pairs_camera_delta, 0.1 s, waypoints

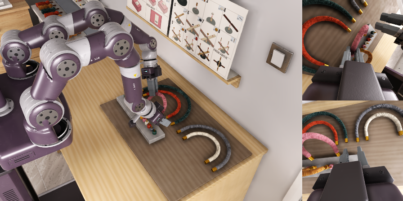R 57 85 1196, 52 36 77, 55 55 -63, 29. L 12 -35 1299, 12 97 21, -50 24 -83, 16. Base. Camera 973, 0 -74 -67

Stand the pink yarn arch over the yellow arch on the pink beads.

R: position x=+71 y=+64 z=-43 rotation rx=-9.7 ry=-2.3 rz=+9.0 | L: position x=-39 y=-16 z=-8 rotation rx=+7.9 ry=+11.5 rz=-10.0 grip=-16 | base forward=+0 left=-1 turn_left=+0.0
